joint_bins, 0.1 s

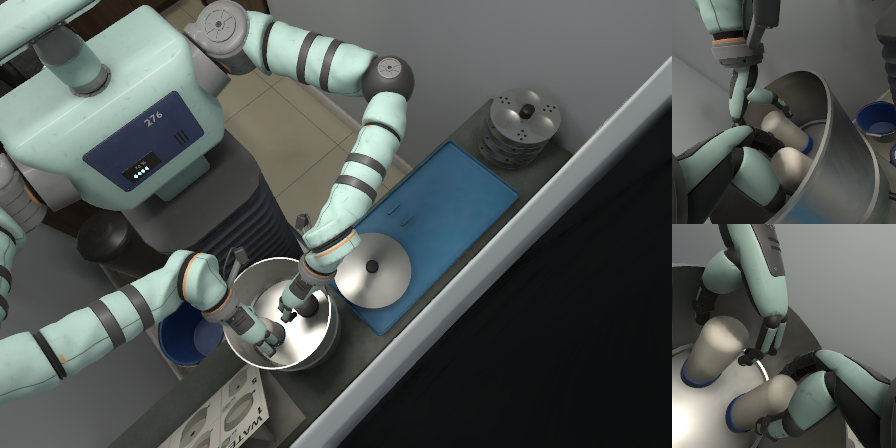R joints 104 47 -105 123 77 -81 136, 428 -78 259, 0 0 -100, 100 -4 0, 52, tips 13 7 105, 19 71 105, 3 71 106. L joints 79 46 -76 100 115 -57 -6, 434 16 259, -1 1 -100, -8 100 1, 52, tips 13 -7 105, 18 -72 106, 3 -72 106. Torso joints 371. Base. Camera 611 15 989, -31 20 -93, 68 73 -7

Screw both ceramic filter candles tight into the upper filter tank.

122 139 130 127 116 162 77 169 127 129 128 128 128 128 128 128 128 131 130 124 141 88 125 198 172 128 128 128 128 129 128 128 128 128 128 128 128 128
